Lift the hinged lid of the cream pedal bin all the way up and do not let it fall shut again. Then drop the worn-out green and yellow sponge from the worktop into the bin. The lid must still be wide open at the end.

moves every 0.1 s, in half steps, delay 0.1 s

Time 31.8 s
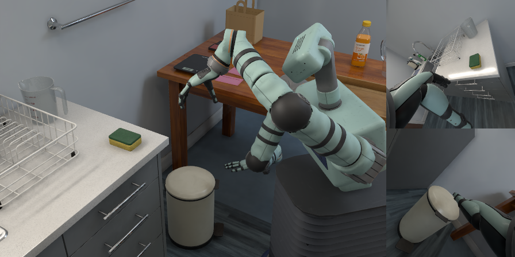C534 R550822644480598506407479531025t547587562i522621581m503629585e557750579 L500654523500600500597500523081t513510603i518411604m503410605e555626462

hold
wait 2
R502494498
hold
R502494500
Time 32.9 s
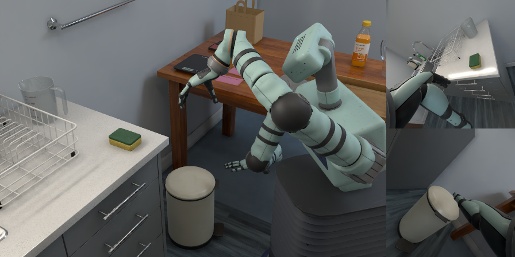C534 R551822644480598506407479531026t547587562i522621581m503629585e557751579 L500654523500600500597500522081t513510603i518411604m503410605e555626462

R504538499e493552493 L495544497502500498500e495532497
R502548500e495560495 L495550497e493536495
R502548500e495560497 L500550498e493538495
R502540500e491558496 L504538499e491538498
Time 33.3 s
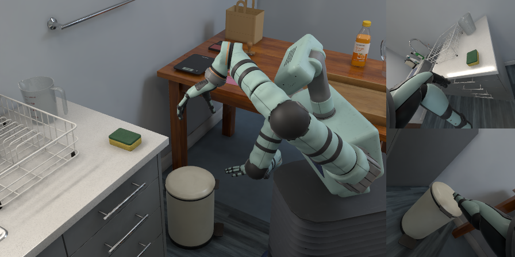C534 R551832645482598507407481531026t547587562i522621581m503629585e556763578 L498666523502600501597498522081t513510603i518411604m503410605e554633461

R502536500e489558494 L506534499500500500500e492540499
R502536500e490558492 L504534499e492540499
R500536500e491558494 L504534499e494540499
R498534500e490558492 L506532501e496538499
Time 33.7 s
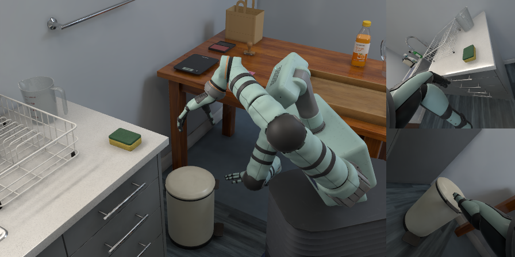C534 R552841645482598507407480531026t547587562i522621581m503629585e555777577 L499675523502600501597498523081t513510603i518411604m503410605e553642460

R498528498e488558490 L508524501498500502500e498536500
R495516497498500502500e486554490 L510510500e494536501
R496502499 L512496500e494522501
R498496500500500502500 L508490501500500502500
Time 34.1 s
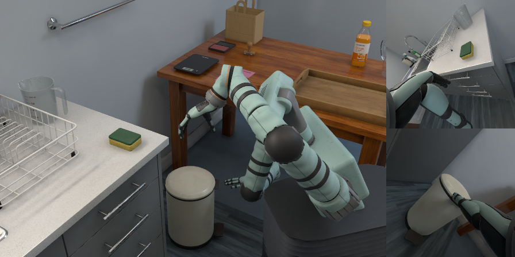C534 R551847644481598506407480531026t547587562i522621581m503629585e552787575 L500680523501600500597499523081t513510603i518411604m503410605e552648460

hold
hold
hold
R498522502
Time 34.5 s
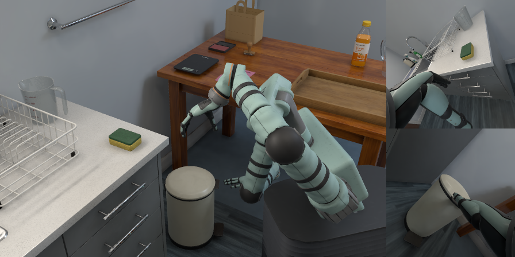C534 R550847644480598507407479531026t547587562i522621581m503629585e553787576 L501679523499600500597500523081t513510603i518411604m503410605e553648460

R497544505
R495552507
R492554510e499506529
R483542509
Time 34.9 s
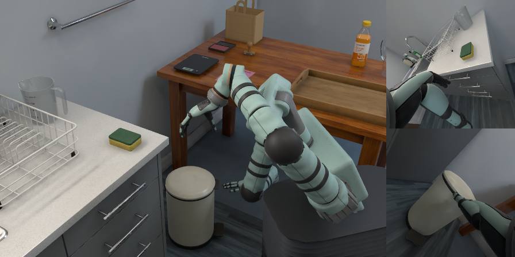C534 R549857646480598506407479531026t547587562i522621581m503629585e554788581 L500679523500600500597500523081t513510603i518411604m503410605e553648460

R473522509
R469506510e496498503
R473494509e494496499
R485480505e489496494
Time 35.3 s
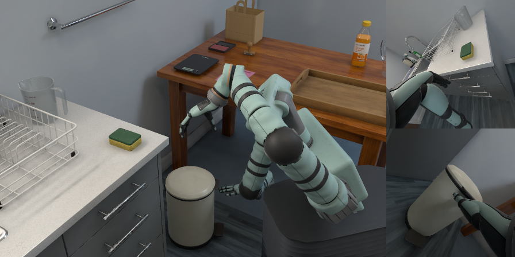C534 R543862648481598506407480531026t547587562i522621581m503629585e552788583 L500679523500600500597500523081t513510603i518411604m503410605e553648460

R492468501e488496488
R498464500e489496486
R498460500e488494488
R496450501500500502500e476490490
